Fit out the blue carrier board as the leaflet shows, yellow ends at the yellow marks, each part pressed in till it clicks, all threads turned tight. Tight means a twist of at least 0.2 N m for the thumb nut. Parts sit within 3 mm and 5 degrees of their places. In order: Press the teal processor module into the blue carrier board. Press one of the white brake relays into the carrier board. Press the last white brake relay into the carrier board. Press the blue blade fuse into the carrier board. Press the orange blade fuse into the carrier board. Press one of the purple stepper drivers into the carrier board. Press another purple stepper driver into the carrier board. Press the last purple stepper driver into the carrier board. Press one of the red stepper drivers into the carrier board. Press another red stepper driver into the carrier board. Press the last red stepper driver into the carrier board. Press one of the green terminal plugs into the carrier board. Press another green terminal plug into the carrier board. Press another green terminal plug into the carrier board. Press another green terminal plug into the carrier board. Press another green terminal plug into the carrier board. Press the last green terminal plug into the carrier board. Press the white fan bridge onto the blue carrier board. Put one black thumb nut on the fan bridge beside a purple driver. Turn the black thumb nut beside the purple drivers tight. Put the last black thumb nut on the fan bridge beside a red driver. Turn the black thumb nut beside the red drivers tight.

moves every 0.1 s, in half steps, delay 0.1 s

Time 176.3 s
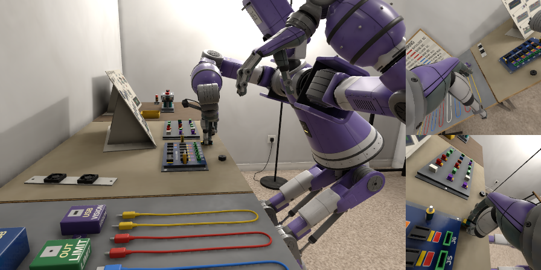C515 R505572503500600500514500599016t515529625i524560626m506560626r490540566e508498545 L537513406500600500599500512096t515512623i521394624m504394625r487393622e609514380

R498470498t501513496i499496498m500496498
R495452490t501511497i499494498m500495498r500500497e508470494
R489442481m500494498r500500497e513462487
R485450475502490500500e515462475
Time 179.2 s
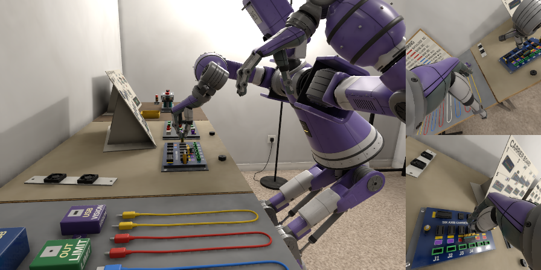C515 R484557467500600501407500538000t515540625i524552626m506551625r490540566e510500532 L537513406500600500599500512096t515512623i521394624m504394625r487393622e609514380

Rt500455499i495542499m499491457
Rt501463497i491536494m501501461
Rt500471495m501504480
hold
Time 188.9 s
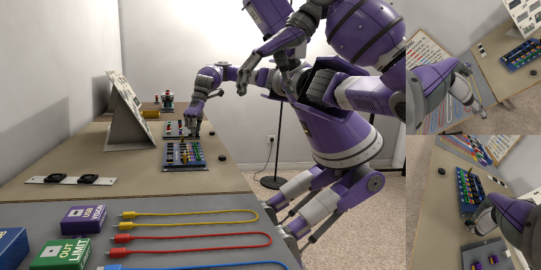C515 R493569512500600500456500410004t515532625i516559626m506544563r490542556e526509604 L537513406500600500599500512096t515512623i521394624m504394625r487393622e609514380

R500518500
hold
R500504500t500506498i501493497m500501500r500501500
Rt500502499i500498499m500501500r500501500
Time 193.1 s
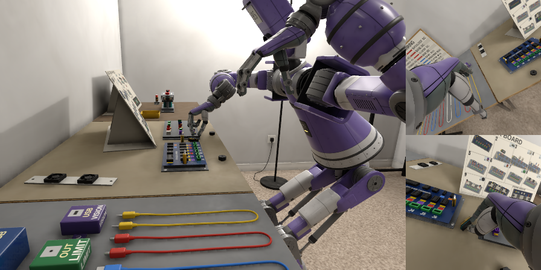C515 R494568516491595469400492504002t515534624i516559626m506544574r490540566e527519606 L537513406500600500599500512096t515512623i521394624m504394625r487393622e609514380

R502502504490536497500e481504479
R504502504490534497500
R504502504490534497500
R502502504490536497500
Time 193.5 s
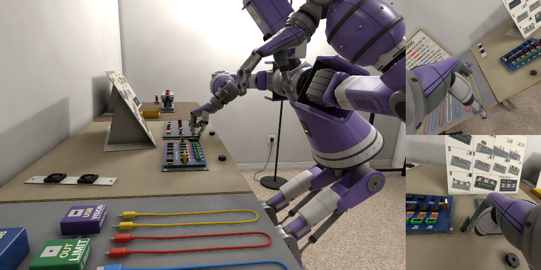C515 R494568517484592465405495530002t515534624i516559626m506544574r490540566e524520602 L537513406500600500599500512096t515512623i521394624m504394625r487393622e609514380

R502502504492534496500
R502500504494526498500
R502500502494520498500
hold
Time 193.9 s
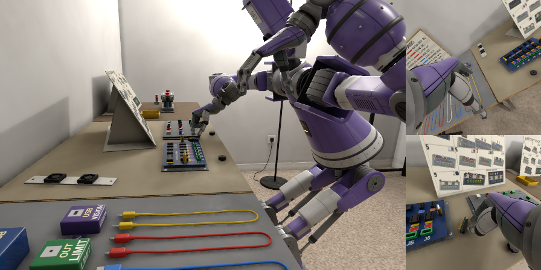C515 R495568518478590463414499551002t515534624i516559626m506544574r490540566e520523597 L537513406500600500599500512096t515512623i521394624m504394625r487393622e609514380

hold
hold
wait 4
R498502500500492500500
R496504500500482500500
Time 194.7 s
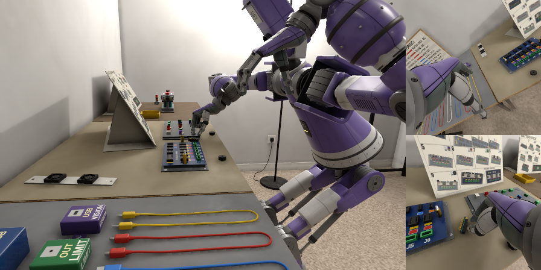C515 R495568518477590463415500553002t515534624i516559626m506544574r490540566e520523596 L537513406500600500599500512096t515512623i521394624m504394625r487393622e609514380

R496506500500476500500
R496506498500476502500
R498510498500480502500
R498514498500484500500
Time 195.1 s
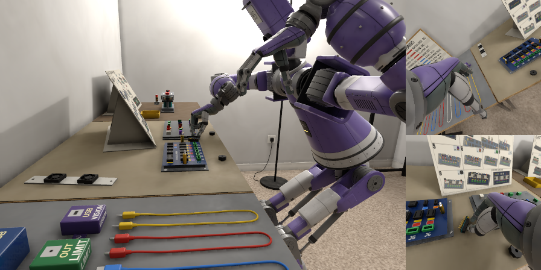C515 R494569517482590460408500540002t515534624i516559626m506544574r490540566e523523601 L537513406500600500599500512096t515512623i521394624m504394625r487393622e609514380

R498514500
R500514500498496500500
R498510496
R496506492500498500500
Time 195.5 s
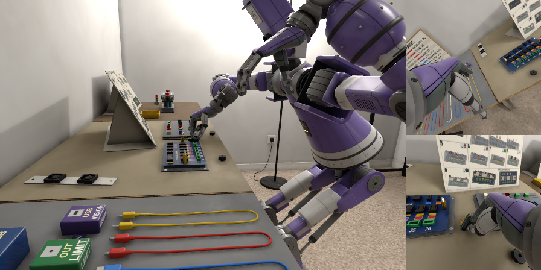C515 R494573517486590459405500533002t515534624i516559626m506544574r490540566e525524604 L537513406500600500599500512096t515512623i521394624m504394625r487393622e609514380

R492502494498488500500
R492500496496476502500
R492500498494472502500
R492500498494470500500
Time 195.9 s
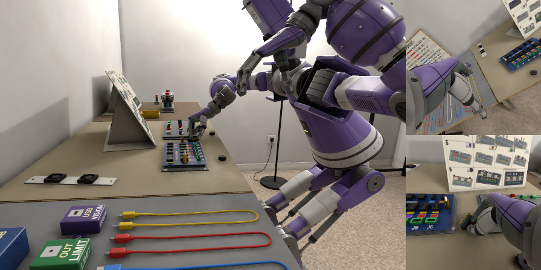C515 R493573516489589457403500524002t515534624i516559626m506544574r490540566e527524606 L537513406500600500599500512096t515512623i521394624m504394625r487393622e609514380

R492502496494470500500e525486527
R492500496494470502500
R492500496494470500500
R494500496494470500500
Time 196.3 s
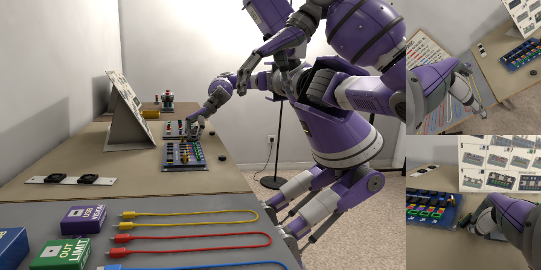C515 R491573515499588452400500502002t515534624i516559626m506544574r490540566e532522611 L537513406500600500599500512096t515512623i521394624m504394625r487393622e609514380

R494500496494470500500
R494500494494472500500i500500499
R494500492496482500500
R499500490
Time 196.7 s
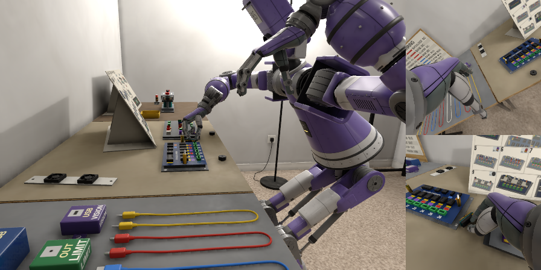C515 R491573513510586449402500481002t515534624i516559626m506544574r490540566e535521613 L537513406500600500599500512096t515512623i521394624m504394625r487393622e609514380

R502500492
R502500494
R500500494
R500498494i499501501
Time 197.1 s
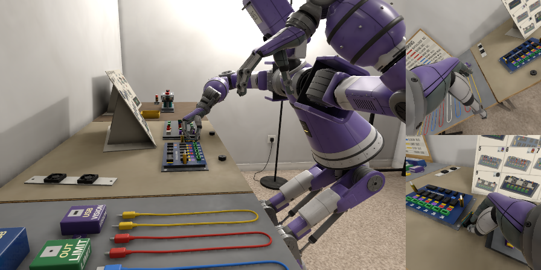C515 R491573512511585449402500478002t515534624i516559625m506544574r490540566e534521612 L537513406500600500599500512096t515512623i521394624m504394625r487393622e609514380

R500496496
R500494498
R500494496
R500494496
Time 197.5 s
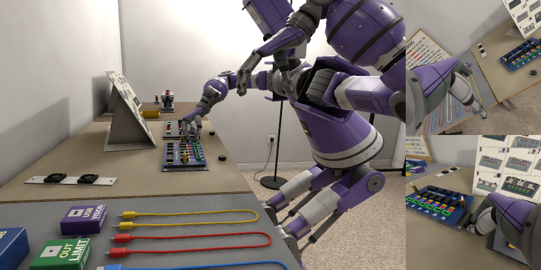C515 R491572511511585449402500478002t515534624i515560626m506544574r490540566e533520612 L537513406500600500599500512096t515512623i521394624m504394625r487393622e609514380

R500494494
R500494494
R502494494
R500494494
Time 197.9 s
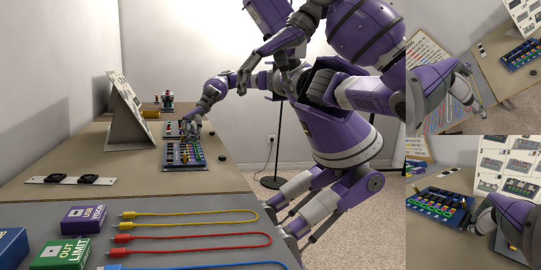C515 R491571510511585449402500478002t515534624i515560626m506544574r490540566e532520611 L537513406500600500599500512096t515512623i521394624m504394625r487393622e609514380

R500496494
R500496492
R500496492
R500496492
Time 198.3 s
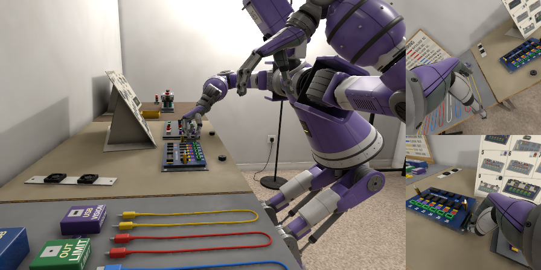C515 R491570508511585449402500478002t515534624i515560626m506544574r490540566e531520610 L537513406500600500599500512096t515512623i521394624m504394625r487393622e609514380

R500498494
R500498494
R500498494
R500500494
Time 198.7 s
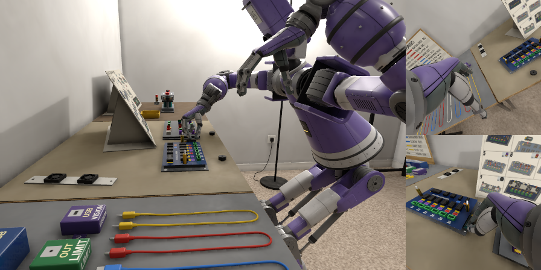C515 R491570507511585449402500478002t515534624i515560626m506544574r490540566e530520609 L537513406500600500599500512096t515512623i521394624m504394625r487393622e609514380

R500500496
R500500498
hold
hold
hold
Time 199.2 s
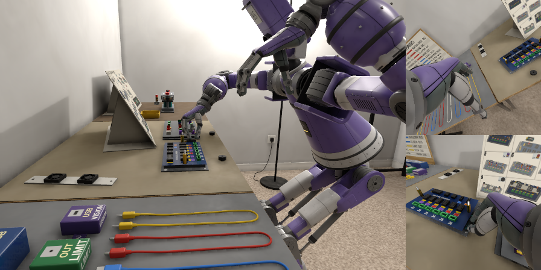C515 R491569506511585449402500478002t515534624i515560626m506544574r490540566e530520609 L537513406500600500599500512096t515512623i521394624m504394625r487393622e609514380

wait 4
R490496497500502500500
R478492495500506500500
R462494492500510500500e483490485
R450498493500514500500
R446502493500514500500
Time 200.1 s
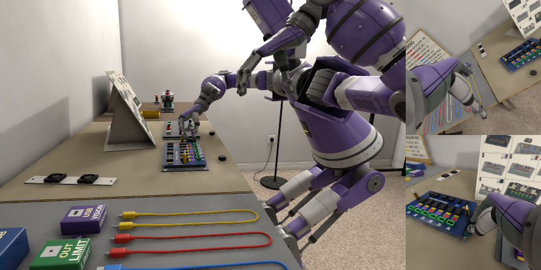C515 R485568505509585448401500483002t515534624i515560626m506544574r490540566e526519605 L537513406500600500599500512096t515512623i521394624m504394625r487393622e609514380

R452504491500514500500
R466510492
R480516495500504500500
R492518498
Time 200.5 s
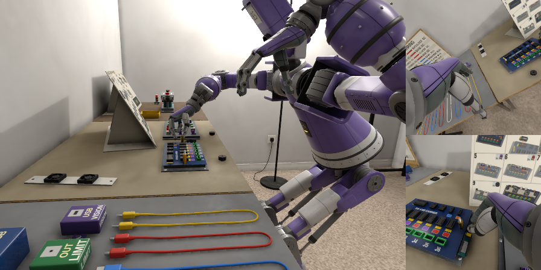C515 R476570503505585448400500491002t515534624i515560626m506544574r490540566e523520602 L537513406500600500599500512096t515512623i521394624m504394625r487393622e609514380

R500516498
R506510498
R510504501
R512500503
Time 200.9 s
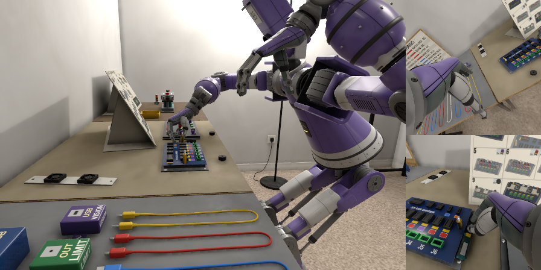C515 R476573503505585448400500491002t515534624i515560626m506544574r490540566e523522601 L537513406500600500599500512096t515512623i521394624m504394625r487393622e609514380

R514500503
R516500501
R518500501
R520500503
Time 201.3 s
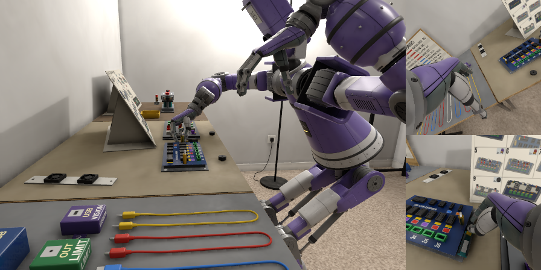C515 R479573503505585448400500491002t515534624i515560626m506544574r490540566e524522602 L537513406500600500599500512096t515512623i521394624m504394625r487393622e609514380

R522500503
R524500503
R524500503
R524500503
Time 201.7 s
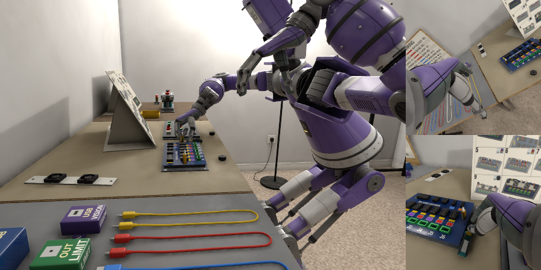C515 R484573504505585448400500491002t515534624i515560626m506544574r490540566e525523604 L537513406500600500599500512096t515512623i521394624m504394625r487393622e609514380

R522500501
R522500501e504496504
R522500501
R520500503
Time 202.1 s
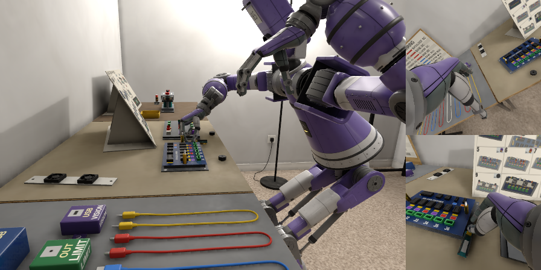C515 R488573504505585448400500491002t515534624i515560626m506544574r490540566e527523605 L537513406500600500599500512096t515512623i521394624m504394625r487393622e609514380

R518502503
R514500503
R512500501
R510500501
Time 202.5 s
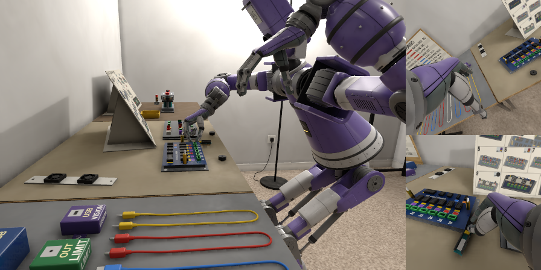C515 R493573505505585448400500491002t515534624i515560626m506544574r490540566e528523607 L537513406500600500599500512096t515512623i521394624m504394625r487393622e609514380

R506500500
R498496502
R492486504
R496470506
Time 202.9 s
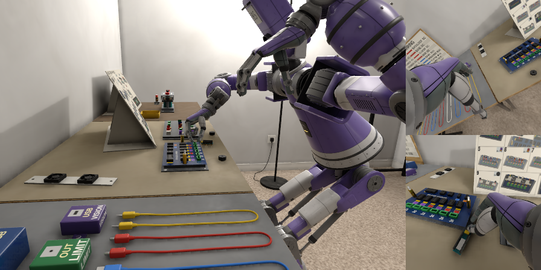C515 R493572505505585448400500491002t515534624i515560626m506544574r490540566e528523607 L537513406500600500599500512096t515512623i521394624m504394625r487393622e609514380

R502458508
R504462508
R504474506
R502488502
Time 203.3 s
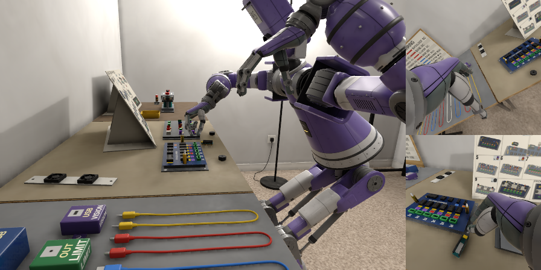C515 R493565507505585448400500491002t515534624i515560626m506544574r490540566e529519608 L537513406500600500599500512096t515512623i521394624m504394625r487393622e609514380

hold
hold
R500500500
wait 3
Rt500499500i500502500
Rt500489502i500513502m500498509
Rt500475503i501527502m499510532
